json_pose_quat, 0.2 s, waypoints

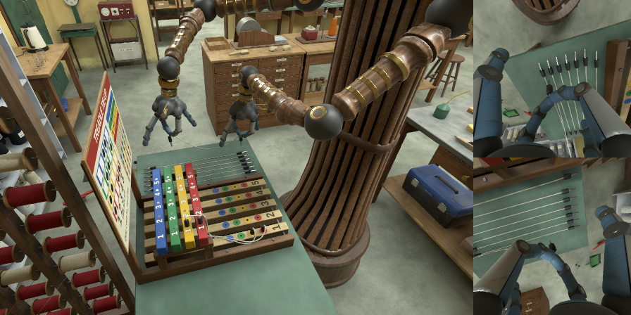R 655 -443 196, 12 -6 -99, 7 -99 7, 0, tips 0 -6 166, 116 0 177, -1 8 166, -129 0 171. L 379 -306 132, 10 -6 -99, -5 100 -6, 0, tips 0 7 165, 116 0 177, 0 -8 165, -115 0 177. Base. Camera 1078 470 853, -51 -58 -63, -75 66 -1
{"right": {"position": [0.655, -0.443, 0.196], "rotation": [0.034, 0.997, 0.037, 0.058], "gripper": 0.000, "thumb": [0.000, -0.006, 0.166], "index": [0.116, 0.000, 0.177], "middle": [-0.001, 0.008, 0.166], "ring": [-0.129, 0.000, 0.171]}, "left": {"position": [0.379, -0.306, 0.132], "rotation": [0.052, -0.026, 0.998, -0.031], "gripper": 0.000, "thumb": [0.000, 0.007, 0.165], "index": [0.116, 0.000, 0.177], "middle": [0.000, -0.008, 0.165], "ring": [-0.115, 0.000, 0.177]}, "base": [0.000, 0.000, 0.000]}

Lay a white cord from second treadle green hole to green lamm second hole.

{"right": {"position": [0.668, -0.411, 0.225], "rotation": [0.048, 0.994, 0.082, 0.060], "thumb": [0.000, 0.009, 0.151], "index": [0.116, 0.000, 0.176], "middle": [0.000, -0.016, 0.146], "ring": [-0.130, 0.000, 0.170]}, "left": {"position": [0.393, -0.276, 0.148], "rotation": [0.058, -0.070, 0.995, -0.041], "thumb": [0.000, -0.009, 0.151], "middle": [0.000, 0.014, 0.146], "ring": [-0.116, 0.000, 0.177]}}
